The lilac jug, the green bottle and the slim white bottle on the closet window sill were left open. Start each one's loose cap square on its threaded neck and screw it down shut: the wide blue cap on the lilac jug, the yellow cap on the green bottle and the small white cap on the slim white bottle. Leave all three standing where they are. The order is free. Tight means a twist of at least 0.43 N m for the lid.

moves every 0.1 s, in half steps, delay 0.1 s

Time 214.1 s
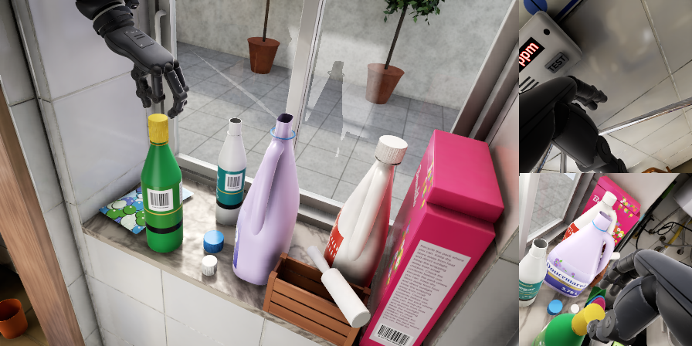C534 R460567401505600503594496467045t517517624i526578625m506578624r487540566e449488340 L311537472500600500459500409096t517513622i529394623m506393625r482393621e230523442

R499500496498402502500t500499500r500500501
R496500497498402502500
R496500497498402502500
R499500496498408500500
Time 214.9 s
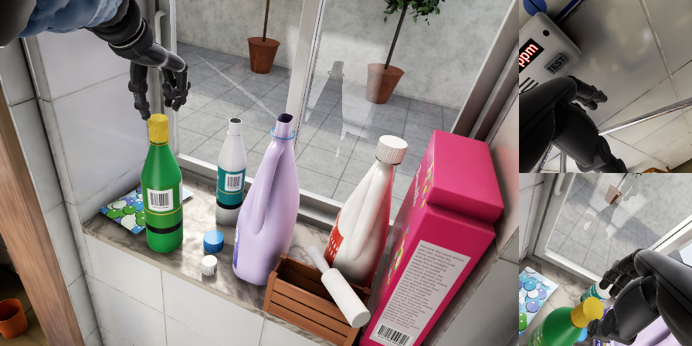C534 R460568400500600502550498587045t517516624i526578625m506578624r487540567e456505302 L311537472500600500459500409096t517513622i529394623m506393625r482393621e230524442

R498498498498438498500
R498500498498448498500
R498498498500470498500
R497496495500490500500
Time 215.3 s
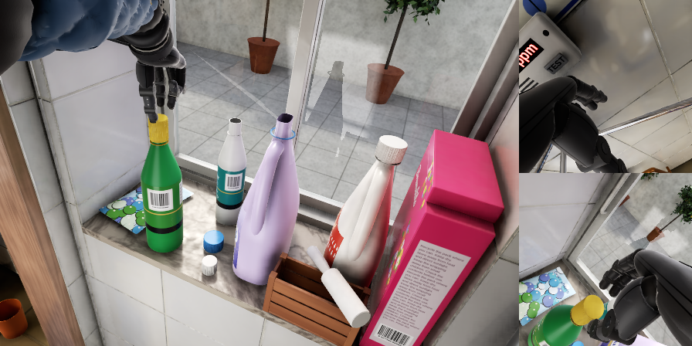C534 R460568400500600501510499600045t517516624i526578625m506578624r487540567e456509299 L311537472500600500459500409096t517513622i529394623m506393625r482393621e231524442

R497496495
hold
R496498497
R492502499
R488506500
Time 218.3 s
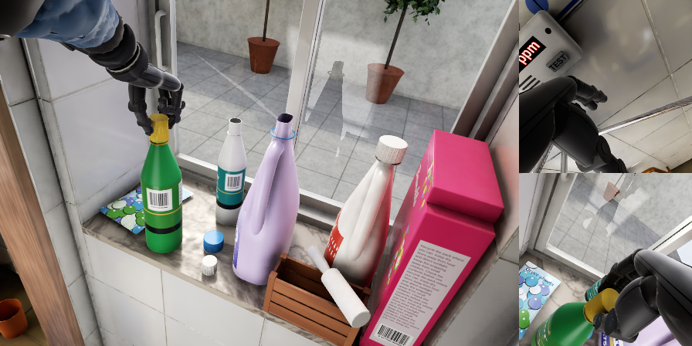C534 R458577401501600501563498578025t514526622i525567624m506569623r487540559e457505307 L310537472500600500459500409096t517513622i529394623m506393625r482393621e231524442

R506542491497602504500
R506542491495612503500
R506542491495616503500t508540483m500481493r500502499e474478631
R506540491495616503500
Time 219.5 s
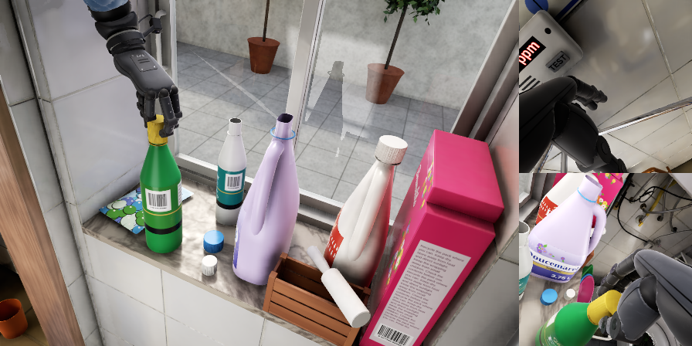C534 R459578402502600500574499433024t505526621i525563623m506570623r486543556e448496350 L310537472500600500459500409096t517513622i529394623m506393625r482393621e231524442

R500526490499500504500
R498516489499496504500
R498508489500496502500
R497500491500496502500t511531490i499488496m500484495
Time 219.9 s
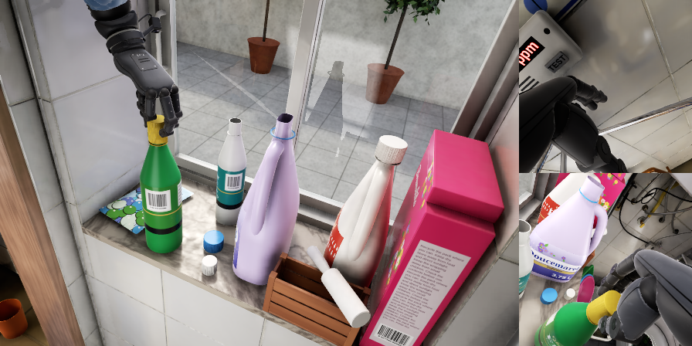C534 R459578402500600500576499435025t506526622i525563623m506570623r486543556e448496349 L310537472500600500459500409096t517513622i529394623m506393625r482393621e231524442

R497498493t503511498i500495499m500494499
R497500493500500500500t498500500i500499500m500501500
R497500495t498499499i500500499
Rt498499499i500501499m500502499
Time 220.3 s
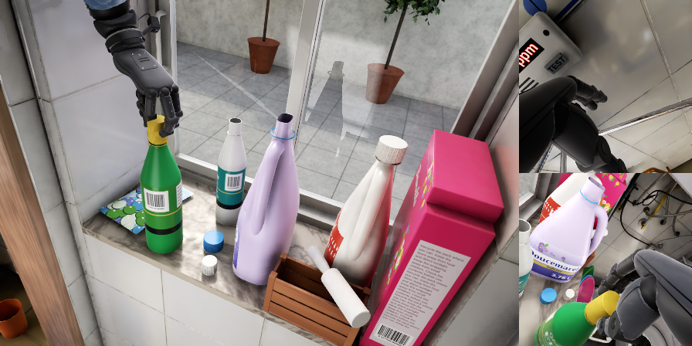C534 R459577401500600499577499436028t507523622i525565624m506571624r486543556e448495348 L311537472500600500459500409096t517513622i529394623m506393625r482393621e231524442

Rt499499499i500502499m500503499
Rt501495500i501506500m500507500r500499502
Rt506489501i501513501m500512501r500499505
Rt508492502i501516502m500508502r500497507
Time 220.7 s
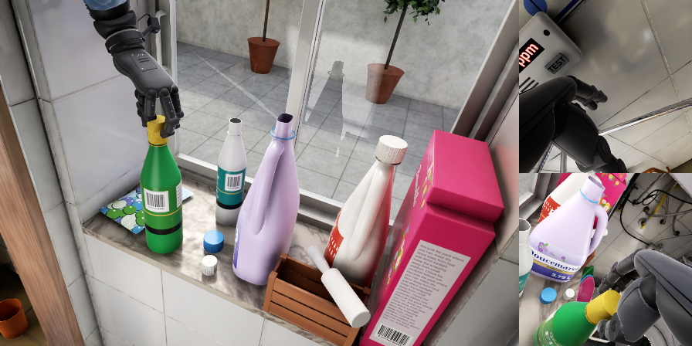C534 R459578401500600499577499436036t506520622i526569623m506576623r487542557e448495348 L311537472500600500459500409096t517513622i529394623m506393625r482393621e230524442

Rt508495501i501509501m500503501r500498507
Rt506500501i500502501m500498501r500499505
Rr500500503
R498496498r500500502
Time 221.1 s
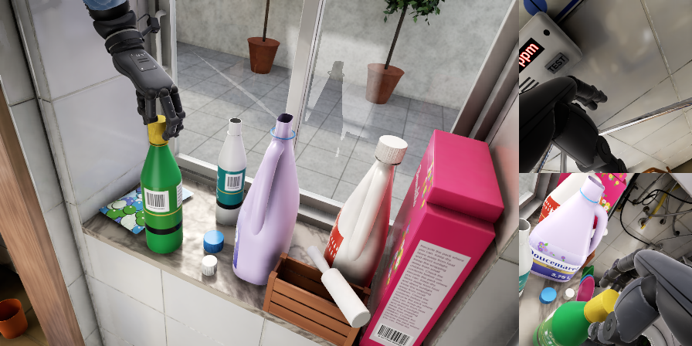C534 R459578401500600499577499436050t515514623i527580625m506581625r487540565e448495348 L311537472500600500459500409096t517513622i529394623m506393625r482393621e230524442

R498480498
R498462498
R498452498
R499452496e500488490
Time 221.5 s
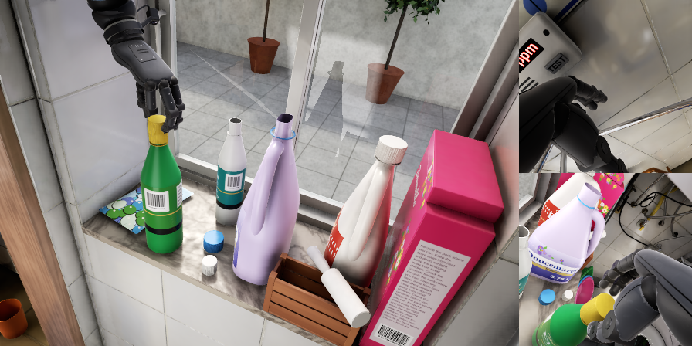C534 R459572401500600499577500436049t516514623i526579625m506580625r487540566e448493347 L311537472500600500459500409096t517513622i529394623m506393625r482393621e230524442

R498468498
hold
hold
hold
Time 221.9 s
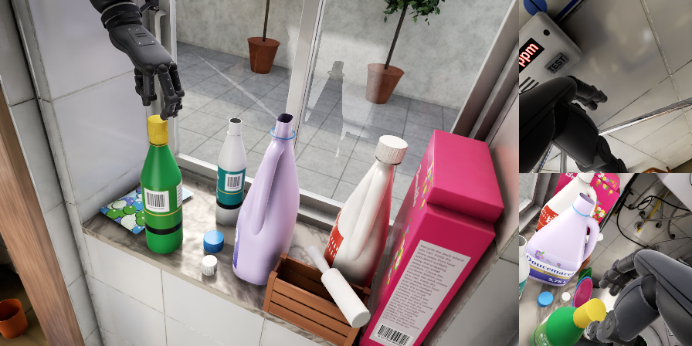C534 R459567401500600499577499436049t516514623i526579625m506580625r487540566e448491345 L311537472500600500459500409096t517513622i529394623m506393625r482393621e230523442

hold
hold
R499498496
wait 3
R498494489500492500500t501496500i500504499m500504499
R497488479498482500500
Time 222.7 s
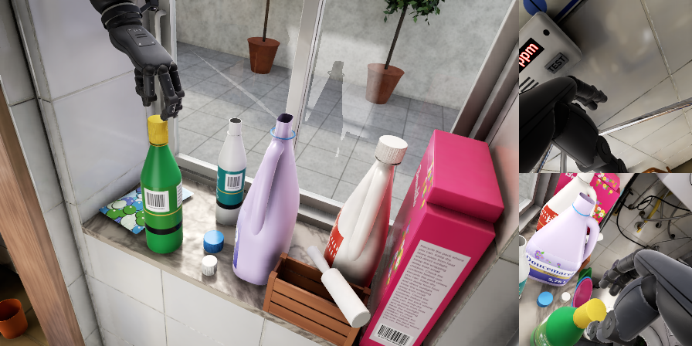C534 R459567401500600499577499436049t516514623i526579625m506580625r487540566e448491345 L311537472500600500459500409096t517513622i529394623m506393625r482393621e230523442

R497484471496474497500m500503500
R498484465494470497500t500498500
R500488464494466497500
R502492464494464497500i500500501
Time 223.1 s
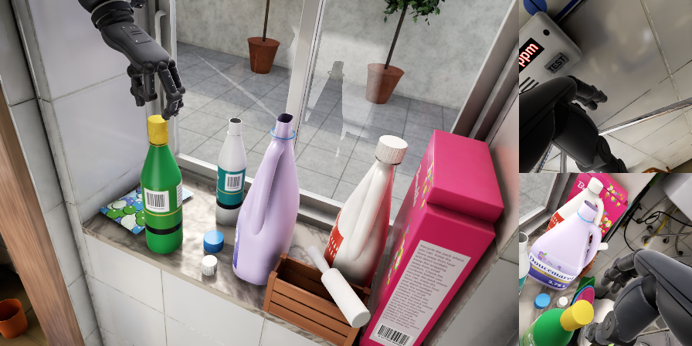C534 R459565395502600497587497451056t517510623i527583624m506583625r487540566e450490338 L311537472500600500459500409096t517513622i529394623m506393625r482393621e230523442

R506500465494464497500
R508506467494464497500
R512514467494464497500
R513518470494466497500
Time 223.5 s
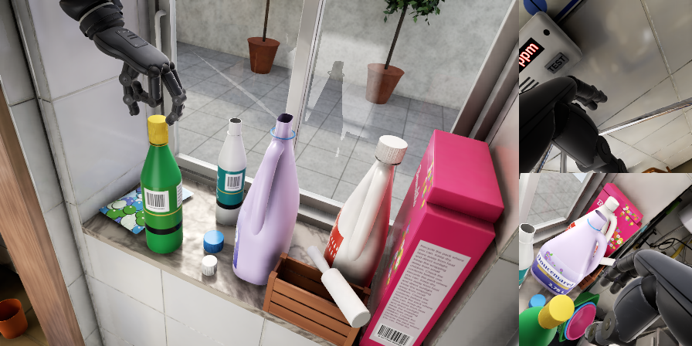C534 R460565388505600494597493477057t517510623i527583625m506583625r487540566e453491326 L311537472500600500459500409096t517513622i529394623m506393625r482393621e230523442

R517524470494466497500e515536448
R519528471494464497500
R519530471494464497500
R517530472496464497500
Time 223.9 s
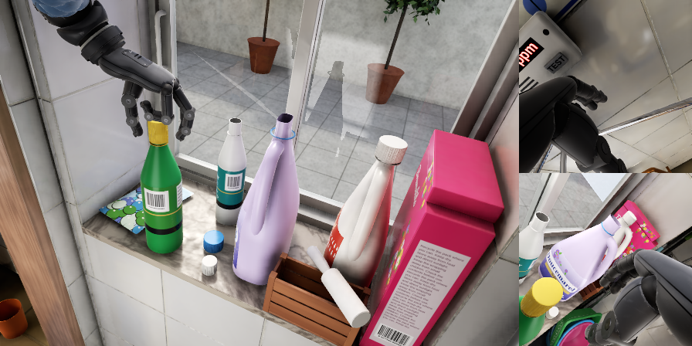C534 R464571382509599491600491504057t517510623i527583625m506583625r487540566e456498314 L311537472500600500459500409096t517513622i529394623m506393625r482393621e231524442

R517530470496464497500
R517530470494466497500
R519530473494466497500
R518532477494464497500e481630422
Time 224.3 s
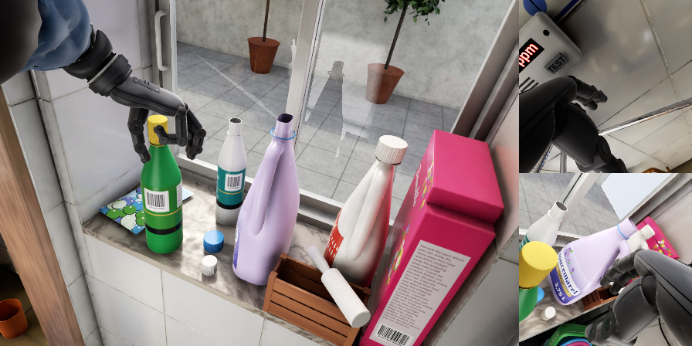C534 R469578376514599491595490531057t517510623i527583625m506583625r487540566e457512298 L311537472500600500459500409096t517513622i529394623m506393625r482393621e231524442

R517538481494464497500e471628434
R519544485494464497500e468592452
R519554495494464497500
R519558507495466495500
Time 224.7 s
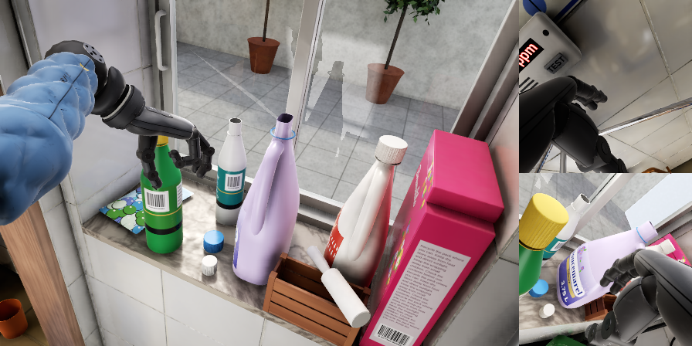C534 R474587372518598491583490555057t517510623i527583625m506583625r487540566e451537284 L311537472500600500459500409096t517513622i529394623m506393625r482393621e231524442

R516552515496472497500
R511540518498480500500
R507536517498484498500
R509536516498484498500e514482525
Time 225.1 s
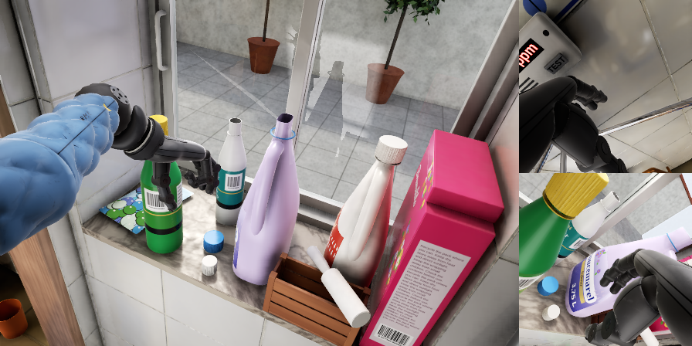C534 R478598376521597492569491572057t517510623i527583625m506583625r487540566e451537284 L311537472500600500459500409096t517513622i529394623m506393625r482393621e231524442

R513544520498482500500e498540514
R513558531498478500500
R512570538498474498500
R515578545496472497500
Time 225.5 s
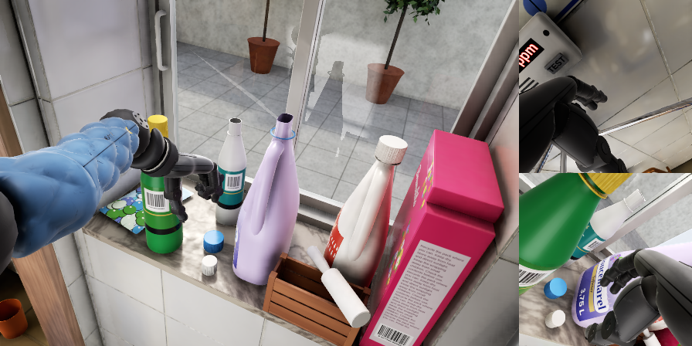C534 R481609381523597493558492581057t517510623i527583625m506583625r487540566e451543288 L311537472500600500459500409096t517513622i529394623m506393625r482393621e231523442

R518584548496470497500
R518582548496470497500
R515576541498472498500
R511556530498478498500
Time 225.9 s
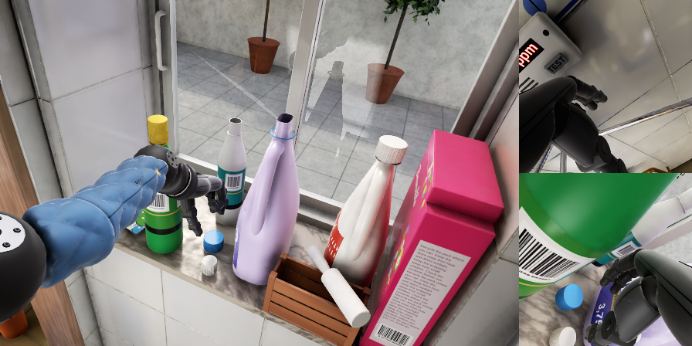C534 R485627392526596495539494592057t517510623i527583625m506583625r487540566e448560298 L311537472500600500459500409096t517513622i529394623m506393625r482393621e231524442

R507536519498486498500
R503516509
hold
hold
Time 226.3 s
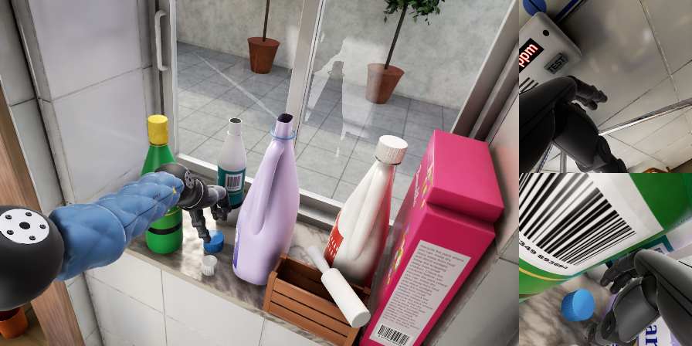C534 R487637397528596497527495596057t517510623i527583625m506583625r487540566e446565306 L311537472500600500459500409096t517513622i529394623m506393625r482393621e230524442

hold
R497516506
R496536511
R496542511
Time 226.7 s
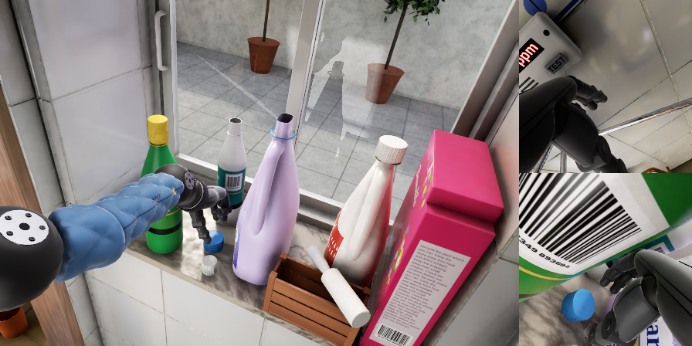C534 R488638397528596497528495596057t517510623i527583625m506583625r487540566e446566306 L311537472500600500459500409096t517513622i529394623m506393625r482393621e230523442

R497540506
R498536500
R498528498
R498514498
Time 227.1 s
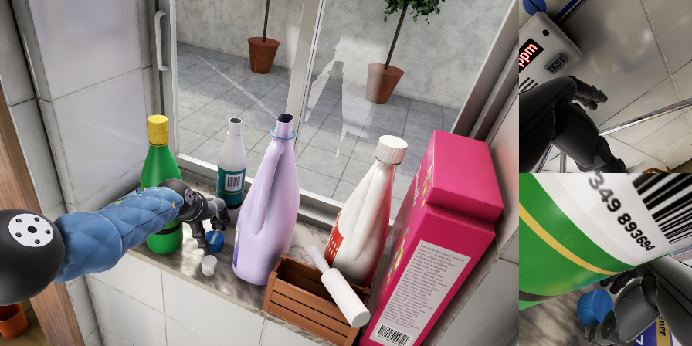C534 R487648399528596497528495596057t517510623i527583625m506583625r487540566e443571311 L311537472500600500459500409096t517513622i529394623m506393625r482393621e231524442

hold
hold
Rt500503500i500498500m500497500
Rt500506500i500496500m500495500
Rm500495500
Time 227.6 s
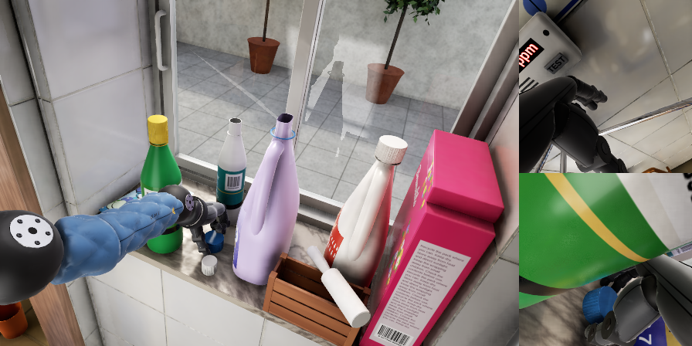C534 R487650399528596497528495596056t517510623i527583625m506583625r487540566e442572312 L311537472500600500459500409096t517513622i529394623m506393625r482393621e230524442

Rt500505500i500495500m500495500
Rt500504500i500495500m500494500
Rt500504500i499494500m500495500
Rt500499500i499494500m500499500
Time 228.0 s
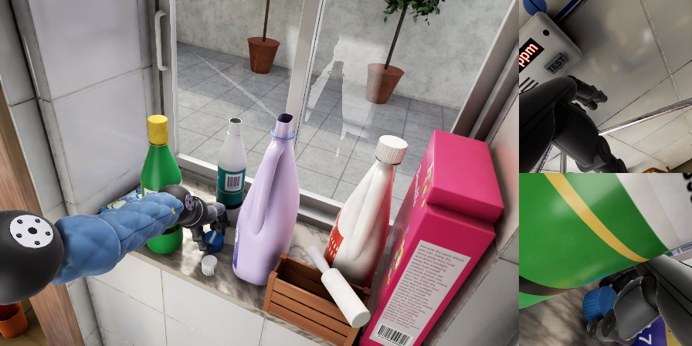C534 R487650399528596497528495596044t517516624i526578625m506577625r487540566e442572312 L311537472500600500459500409096t517513622i529394623m506393625r482393621e230524442

Rt499500500i500498500m500499500
Rt500506499i500497499m500497499r500500499
Rt501513498i500496498m500494498r500500497
Rt502515498i500494499m500493498
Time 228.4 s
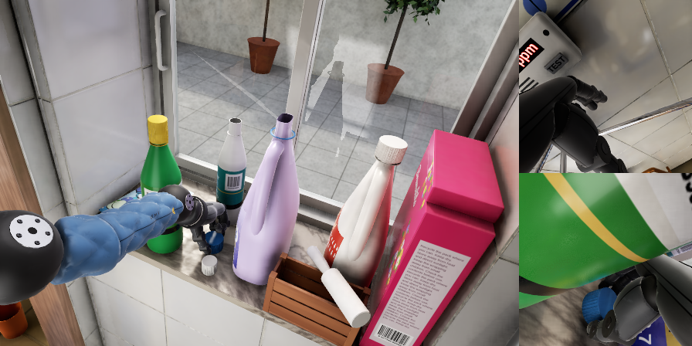C534 R487650399528596497528495596043t516515624i526575625m506575625r487540566e442572312 L311537472500600500459500409096t517513622i529394623m506393625r482393621e230524442

Rr500500497
Ri499493499r500500497
Rt501513498m500493498r500500497
Rr500500497
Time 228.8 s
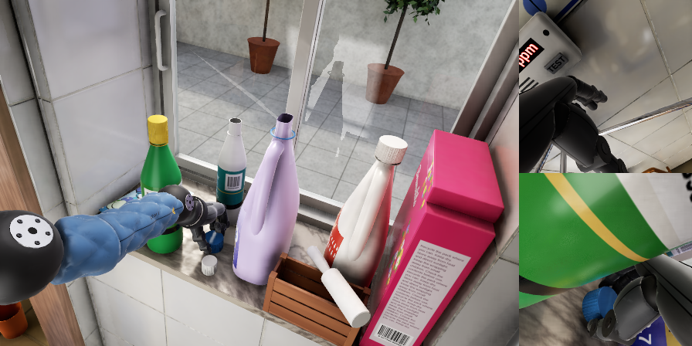C534 R487650399528596497528495596041t517517623i526575625m506574624r487540563e442572312 L311537472500600500459500409096t517513622i529394623m506393625r482393621e230524442

hold
Rr500501497
R498496500
hold
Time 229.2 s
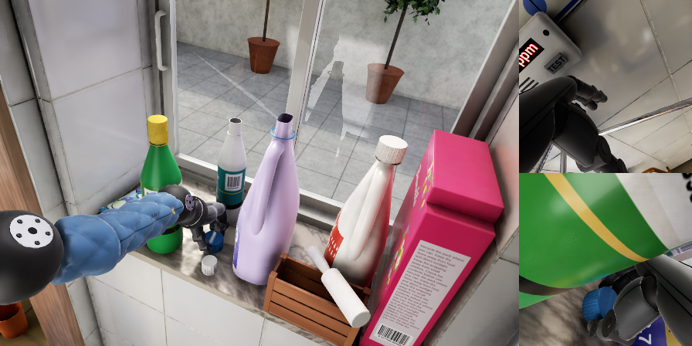C534 R487650399528596497528495596041t517517623i526574625m506574624r487541559e442572312 L311537472500600500459500409096t517513622i529394623m506393625r482393621e230524442

Rr500501498
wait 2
R496472499
R496444497
R494418489
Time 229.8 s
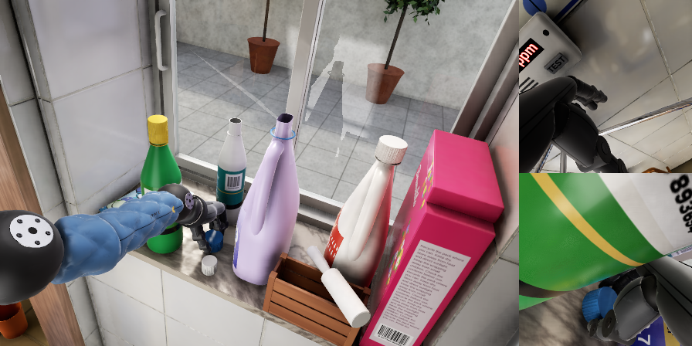C534 R487648399528596497528495596041t517517623i526574625m506574624r487542556e443571311 L311537472500600500459500409096t517513622i529394623m506393625r482393621e230524442

R487404482
R482394477
R478392474
R480390476
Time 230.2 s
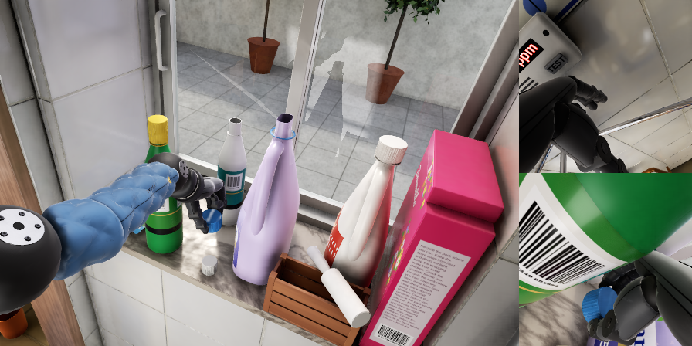C534 R485628396528596497528495596041t517517623i526574625m506574624r487542556e448561302 L311537472500600500459500409096t517513622i529394623m506393625r482393621e230524442

R483390481
R489388492
R493388503
R501388516
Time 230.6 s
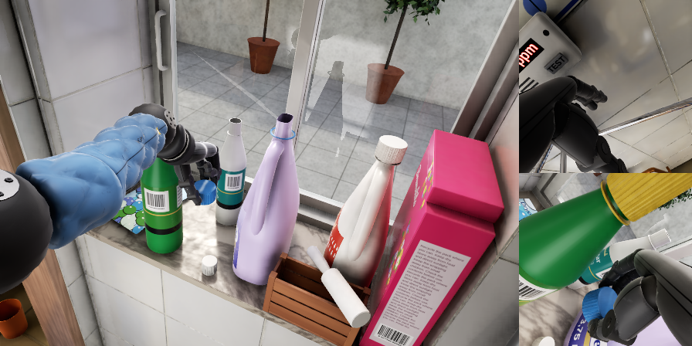C534 R482605393528596497528495596041t517517623i526574625m506574624r487542556e453544295 L311537472500600500459500409096t517513622i529394623m506393625r482393621e231524442

R508392526
R512396539
R516400547
R518402550
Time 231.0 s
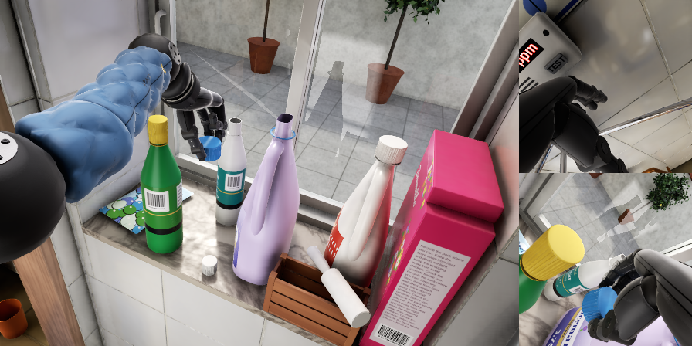C534 R483582399528596497528495596041t517517623i526574625m506574624r487542556e455541300 L311537472500600500459500409096t517513622i529394623m506393625r482393621e231524442

R520402550502498498500
R529402545502494498500
R539406533502490498500
R554426505505480497500
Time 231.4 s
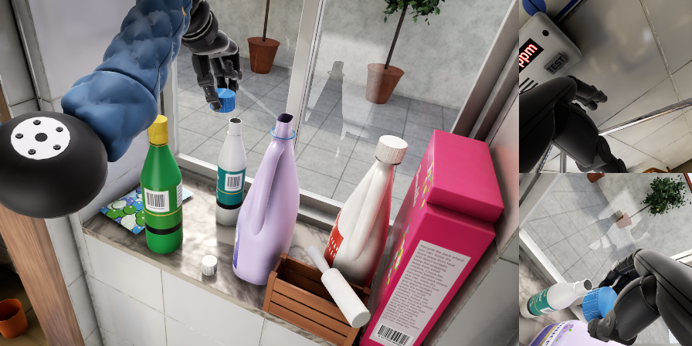C534 R489561410528596498526495596041t517517623i526574625m506574624r487542556e457544317 L311537472500600500459500409096t517513622i529394623m506393625r482393621e231524442

R569450477507470495500
R575478452507464493500
R571500439507464493500
R568510436507466493500
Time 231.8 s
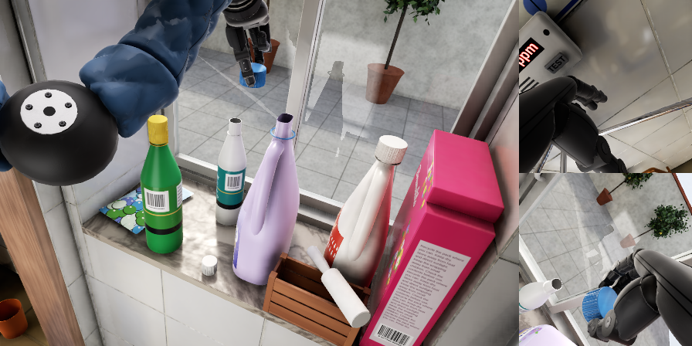C534 R503550407530595508505491599041t517517623i526574625m506574624r487542556e458539319 L311537472500600500459500409096t517513622i529394623m506393625r482393621e230523442

R560512443507468493500
R541516460505476495500
R522518475503486496500
R506512489500494498500
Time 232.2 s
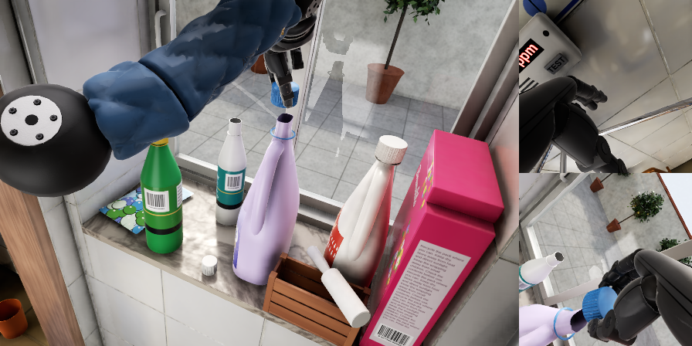C534 R516553396530593520482485597041t517517623i526574625m506574624r487542556e458538315 L311537472500600500459500409096t517513622i529394623m506393625r482393621e230524442

hold
hold
hold
R496496497
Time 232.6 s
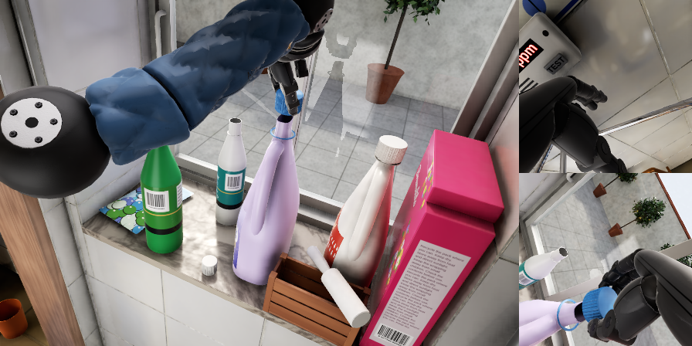C534 R517555395530593521479485597041t517517623i526574625m506574624r487542556e458539315 L311537472500600500459500409096t517513622i529394623m506393625r482393621e231524442

hold
hold
R494496497
hold
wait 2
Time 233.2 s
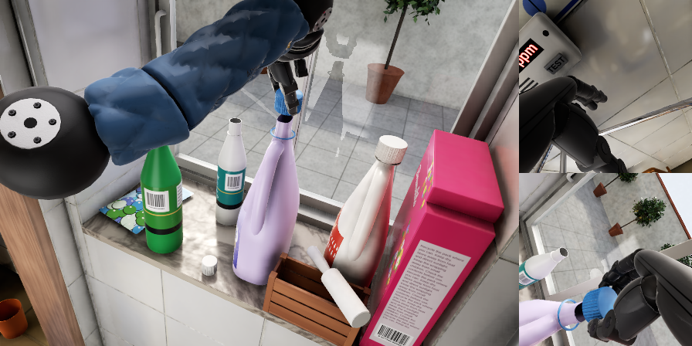C534 R517555395530593520479485597041t517517623i526574625m506574624r487542556e458539314 L311537472500600500459500409096t517513622i529394623m506393625r482393621e230524442

R495506495498500500500
R491516490
R493516491
R495512493
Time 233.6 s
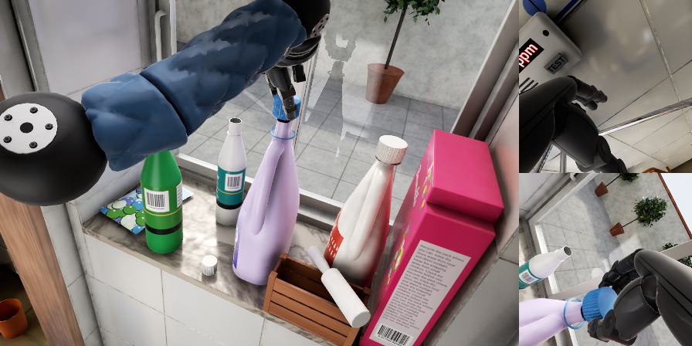C534 R517558394530593520480486597041t517517623i526574625m506574624r487542556e458539313 L311537472500600500459500409096t517513622i529394623m506393625r482393621e230524442

R496506497
R498502502
R497500504
R497498504498500500500
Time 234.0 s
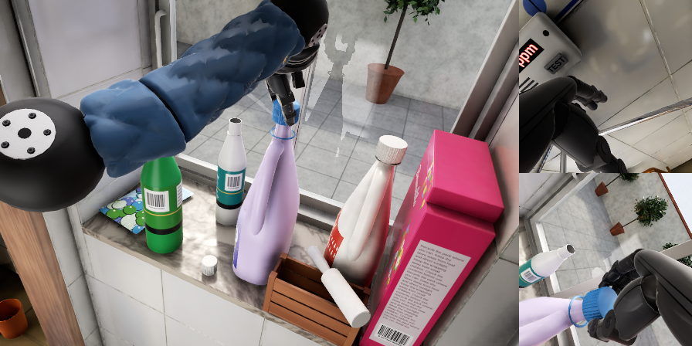C534 R517560394530593520479486597041t517517623i526574625m506574624r487542556e457540312 L311537472500600500459500409096t517513622i529394623m506393625r482393621e230524442

R500500502496500501500
R498502502491500503500
R498504502487500506500
R498504502487500506500
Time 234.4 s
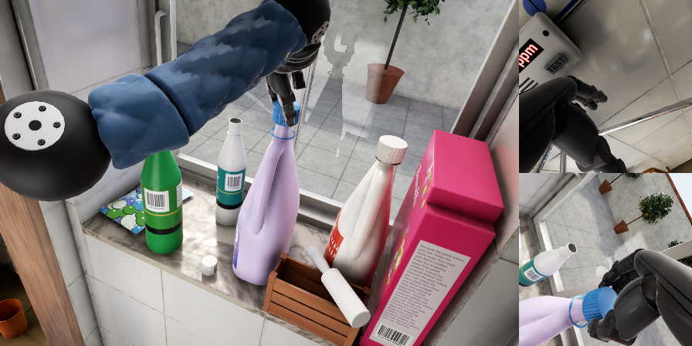C534 R517560394529595515480491597041t517517623i526574625m506574624r487542556e458540315 L311537472500600500459500409096t517513622i529394623m506393625r482393621e230524442

R498500502491500505500
R496498499
hold
Rt500514498m500494499r500501500
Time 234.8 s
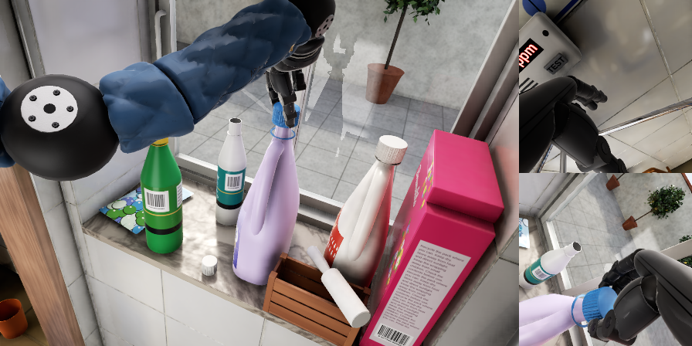C534 R517562395526596510480496598041t517517623i526574625m506574624r487542556e458538320 L311537472500600500459500409096t517513622i529394623m506393625r482393621e230524442

hold
R498504500
R498512500
R496516497
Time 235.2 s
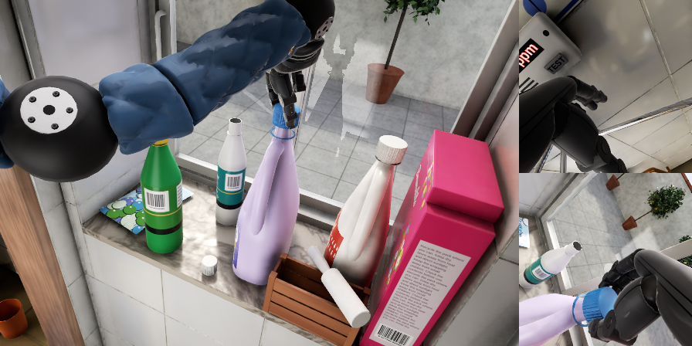C534 R517562395526596510480495598041t516517623i526574625m506574625r486543556e458539320 L311537472500600500459500409096t517513622i529394623m506393625r482393621e230524442

R496514497500502500500
R496508499500516500500
R496500501500536498500
R498498502500556498500
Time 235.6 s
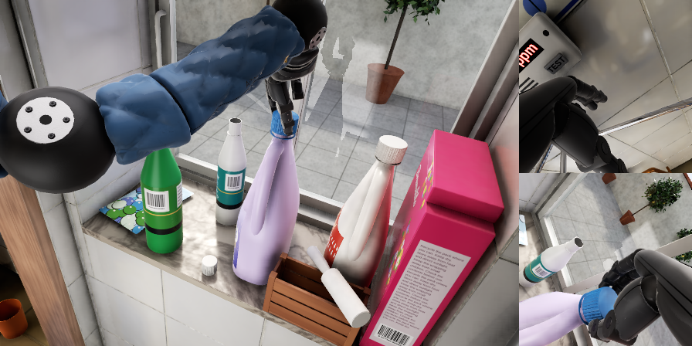C534 R517565395527596507489496599041t516517623i526574625m506574625r486543556e458540319 L311537472500600500459500409096t517513622i529394623m506393625r482393621e230524442

R498496502500570500500
R498496502500578500500
R499496504502582500500
R500496502502582500500
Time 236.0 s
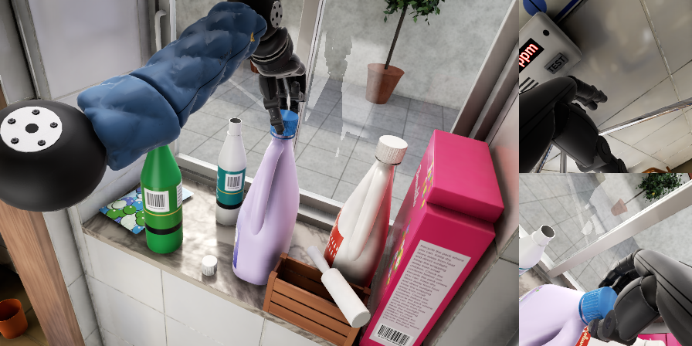C534 R517565395527596492540496591041t516517623i526574625m506574625r486543556e457541313 L311537472500600500459500409096t517513622i529394623m506393625r482393621e230524442

R502496502500582500500
R502496502500584500500t503514498
R502496502500584498500
R502496500500582498500
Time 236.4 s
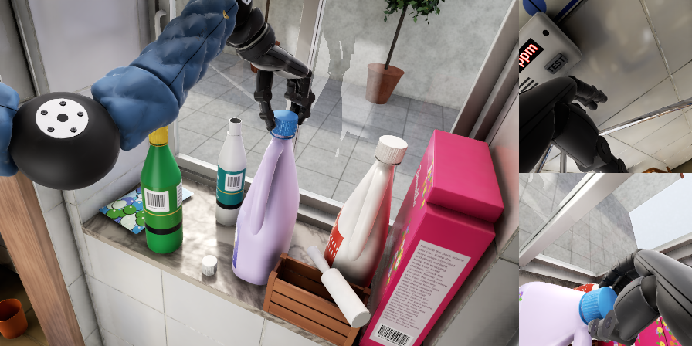C534 R517565395517596478586496550041t517517623i526574624m506574625r486543556e456544324 L311537472500600500459500409096t517513622i529394623m506393625r482393621e231524442

R502496500500582500500
R502496498500580500500
R502496498498576498500
R502496498498564498500
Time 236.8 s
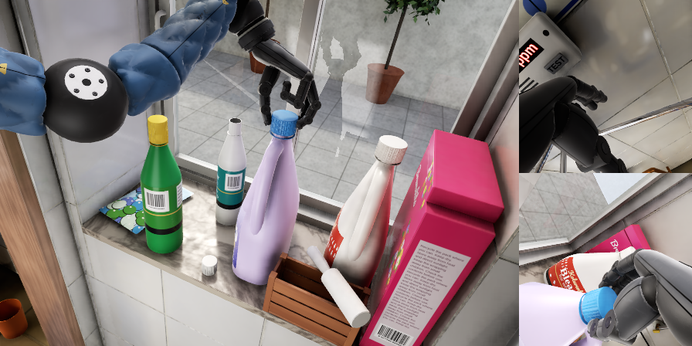C534 R518566395502596473600496492041t517517623i526574624m506574625r486543556e453542343 L311537472500600500459500409096t517513622i529394623m506393625r482393621e230524442

R500496498500550500500t501513498i500495499m500495499
R498496498500530500500t501506500i500498500m500498500
R498496498500512500500t501500500i500501500m500500499
Rt501499500m500501500
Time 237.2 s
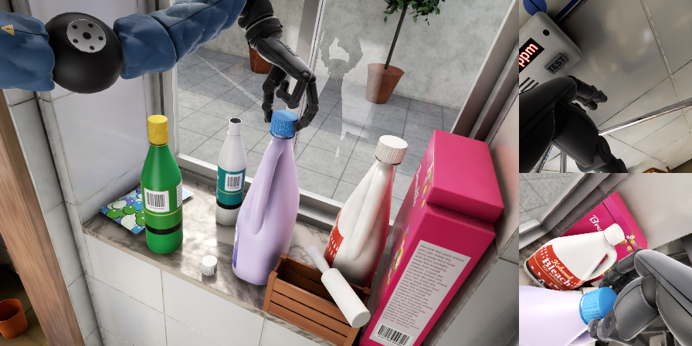C534 R518566395493596473592495461042t516516624i526575625m506574625r486543556e447534358 L311537472500600500459500409096t517513622i529394623m506393625r482393621e230523442

Rt501498500i500502500m500502500
Rt500498500i500502500m500502500
Rt500497500i500504500m500504500
Rt500493500i501508500m500509500r500498504
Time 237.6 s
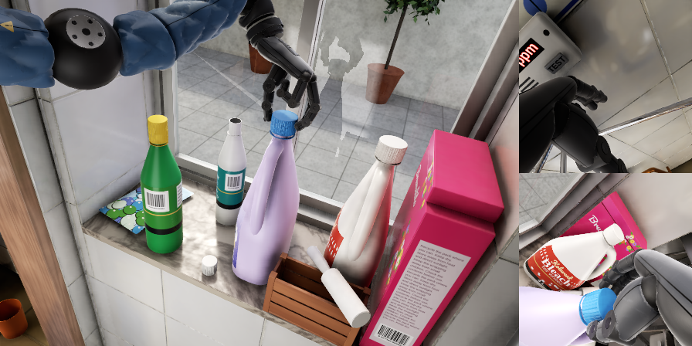C534 R518565396493596473592496461046t517513624i526577625m506576625r486543556e447533359 L311537472500600500459500409096t517513622i529394623m506393625r482393621e230523442

Rt500495500r500499505
Rr500500506
Ri500502500r500499506
Ri500501500r500499505
